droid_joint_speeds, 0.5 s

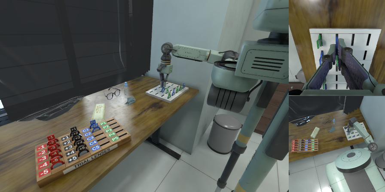R joints 92 97 -81 107 -80 96 -68, 604 -289 104, 1 0 -100, 99 -10 1, 3. Torso joints 580. Base. Camera 237 523 451, 49 -75 -44, -83 -55 2

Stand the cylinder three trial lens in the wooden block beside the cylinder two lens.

[-0.23, 0.17, 0.15, 0.25, 0.24, 0.03, 0.58, 1.00, 0.000, 0.000, 0.000, 0.000]
